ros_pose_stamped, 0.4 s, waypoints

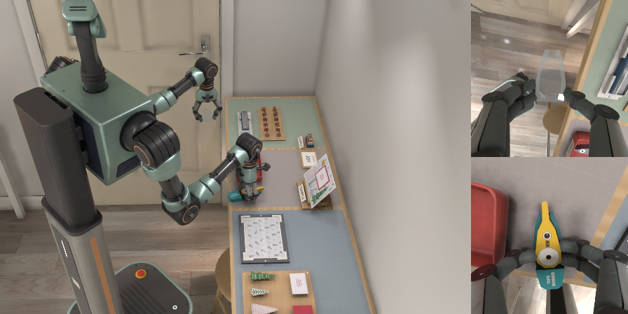R 457 -220 790, -1 0 -100, -44 -90 0, 29, tips 0 -25 129, 12 20 130, -12 22 130. L 608 162 863, 0 1 -100, 81 -59 -1, 39, tips 0 29 145, 12 -27 146, -12 -27 145. Base. Camera -502 -1095 2111, 54 53 -66, 71 -71 1
right_pose: {position: {x: 0.4566, y: -0.2196, z: 0.7898}, orientation: {x: 0.975, y: -0.223, z: -0.003, w: 0.002}}
right_gripper: {position: 0.0289}
right_thumb: {thumb_x: 0.0000, thumb_y: -0.0249, thumb_z: 0.1288}
right_index: {index_x: 0.0115, index_y: 0.0205, index_z: 0.1303}
right_middle: {middle_x: -0.0115, middle_y: 0.0217, middle_z: 0.1301}
left_pose: {position: {x: 0.6078, y: 0.1616, z: 0.8631}, orientation: {x: -0.891, y: -0.454, z: 0.000, w: 0.003}}
left_gripper: {position: 0.0392}
left_thumb: {thumb_x: 0.0000, thumb_y: 0.0294, thumb_z: 0.1452}
left_index: {index_x: 0.0115, index_y: -0.0270, index_z: 0.1459}
left_middle: {middle_x: -0.0115, middle_y: -0.0268, middle_z: 0.1453}
base: {forward: 0.0000, left: 0.0000, turn_left: 0.000}

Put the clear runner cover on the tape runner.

right_pose: {position: {x: 0.4575, y: -0.2197, z: 0.7849}, orientation: {x: 0.975, y: -0.223, z: -0.003, w: 0.001}}
right_gripper: {position: 0.0139}
right_thumb: {thumb_x: 0.0000, thumb_y: -0.0205, thumb_z: 0.1274}
right_index: {index_x: 0.0115, index_y: 0.0157, index_z: 0.1286}
right_middle: {middle_x: -0.0115, middle_y: 0.0166, middle_z: 0.1284}
left_pose: {position: {x: 0.6076, y: 0.1616, z: 0.8633}, orientation: {x: -0.891, y: -0.454, z: 0.000, w: 0.004}}
left_gripper: {position: 0.0246}
left_thumb: {thumb_x: 0.0000, thumb_y: -0.0055, thumb_z: 0.1302}
left_index: {index_x: 0.0115, index_y: 0.0000, index_z: 0.1359}
left_middle: {middle_x: -0.0115, middle_y: 0.0002, middle_z: 0.1354}
